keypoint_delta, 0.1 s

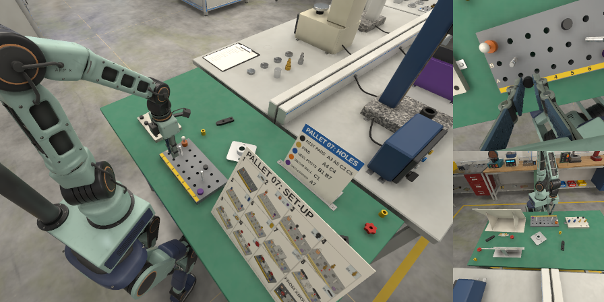R -221 696 582, -1 100 1, 61 1 -79, 19. Base. Camera 1655, -1 77 64, 100 2 0

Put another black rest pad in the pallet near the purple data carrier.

R528506461514500484491500513
